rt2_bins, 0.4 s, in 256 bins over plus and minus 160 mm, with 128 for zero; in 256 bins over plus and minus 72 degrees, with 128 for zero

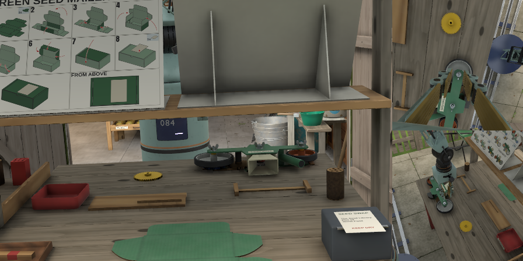R 580 133 1041, 1 -1 -100, -100 -5 0, 32. Camera 2398 171 1363, -98 -3 -21, -2 100 -5

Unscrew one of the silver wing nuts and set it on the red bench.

0 125 148 96 128 129 147 209
